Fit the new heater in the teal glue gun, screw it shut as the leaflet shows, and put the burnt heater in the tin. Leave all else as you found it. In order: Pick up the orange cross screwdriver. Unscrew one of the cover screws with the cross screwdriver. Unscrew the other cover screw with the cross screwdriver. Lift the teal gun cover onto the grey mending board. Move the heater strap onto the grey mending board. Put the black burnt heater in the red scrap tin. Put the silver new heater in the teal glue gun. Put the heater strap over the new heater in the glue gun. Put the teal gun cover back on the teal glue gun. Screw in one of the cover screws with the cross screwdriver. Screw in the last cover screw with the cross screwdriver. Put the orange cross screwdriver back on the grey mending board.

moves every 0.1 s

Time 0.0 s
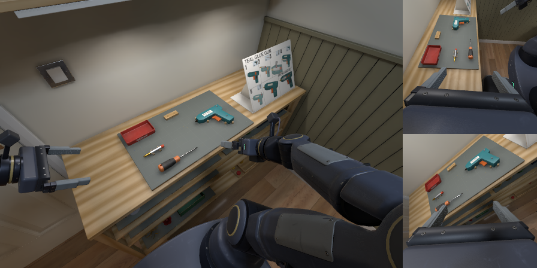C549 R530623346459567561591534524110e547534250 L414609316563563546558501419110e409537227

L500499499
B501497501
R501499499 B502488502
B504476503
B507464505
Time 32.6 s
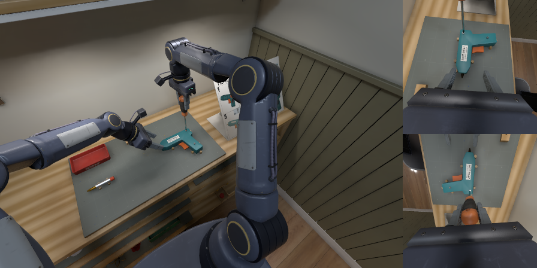C550 R480621394500600499441500581033e528552332 L453646366550580533556500417064e403564279

R500498499500561500500
R500498499500561500500
R500499499501556499500e493498497
R500499499501537499500
R500499498500514500500
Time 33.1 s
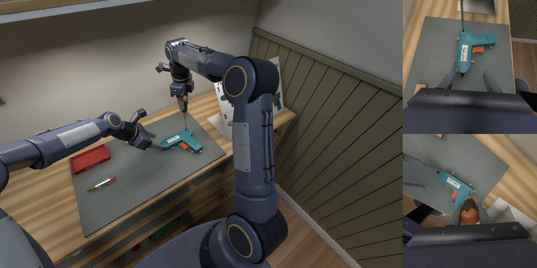C550 R480621394500600500534500594033e524550330 L453646366550580533556500417064e403564279

hold
hold
R500502499
R500504499500496500500
R500503499500475500500
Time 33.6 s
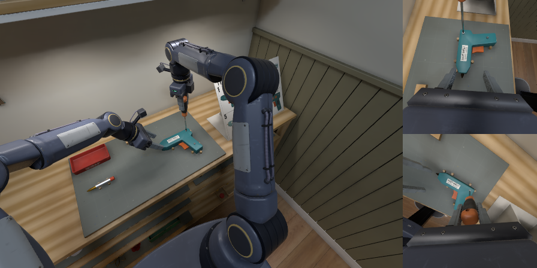C550 R480621394500600500534500594033e524550330 L453646366550580533556500417064e403564279

R500502498500452500500
R500501499500440500500
R501502499500438500500
R501502499500438500500
R501502499500438500500e510508509
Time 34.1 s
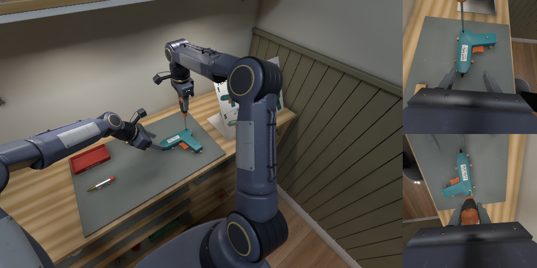C550 R480621394500600500441500580033e528551332 L453646366550580533556500417064e403564279

R500502499500437500500
R501502499499439500500
R500502499500438500500
R500502498500438500500
R500502498500437500500
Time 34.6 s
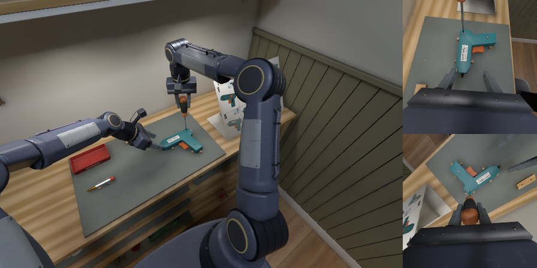C550 R480621394500600500402500481033e532554335 L453646366550580533556500417064e403564279

R501502499500438500500
R501502499500438500500e508510509
R501502499500439500500
R501502499500438500500
R500502499500439500500
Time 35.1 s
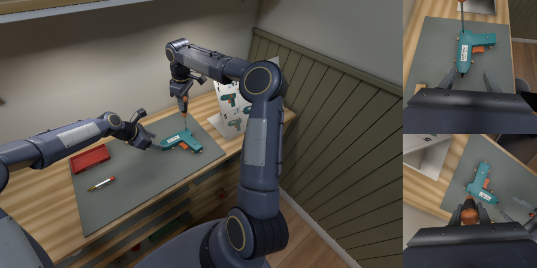C550 R480621394499600500473500404033e536558338 L453646366550580533556500417064e403564279

R500502498500437499500
R500502499500437500500e506511508
R501502499500438500500
R501502499500438500500
R501502499500437500500
